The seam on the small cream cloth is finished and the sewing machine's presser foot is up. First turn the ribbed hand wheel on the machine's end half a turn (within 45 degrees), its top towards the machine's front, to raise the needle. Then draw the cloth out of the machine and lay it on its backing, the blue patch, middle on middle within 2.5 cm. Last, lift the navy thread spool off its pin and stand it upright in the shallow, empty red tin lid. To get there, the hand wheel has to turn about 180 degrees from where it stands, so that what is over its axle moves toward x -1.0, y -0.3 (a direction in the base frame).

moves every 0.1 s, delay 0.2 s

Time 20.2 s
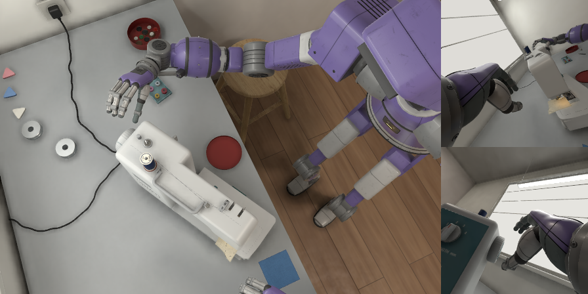C570 R439725354472532410480406473081t515499625i521594625m504595625r487595622e526741405 L518724249456586527575551458028t515475625i521432625m504431625r488431622e629701229

R500498504 L493550508509512512500e478543523
L493545509508510511500
L494540510506508509500
L494533509505506507500
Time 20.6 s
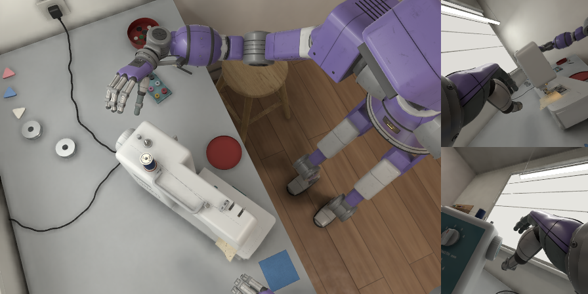C570 R439723357474541413474410465081t515499625i521594625m504595625r487595622e526738412 L515744251449573545557568454028t515475625i521432625m504431625r488431622e621719237

L495526507504505505500
L497519505503504504500
L498511503e488507510
L499506502500501501500e494505506
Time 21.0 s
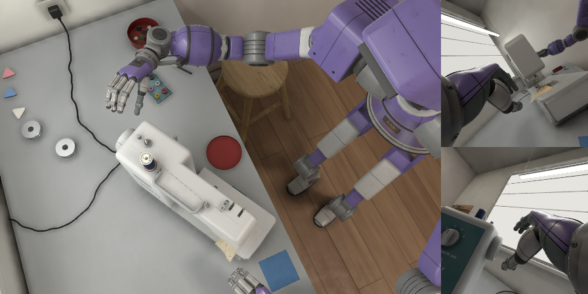C570 R439723357474541413474410465081t515499625i521594625m504595625r487595622e526738412 L512757255446564555545577455028t515475625i521432625m504431625r488431622e611728245

hold
hold
hold
L497507505501501500500
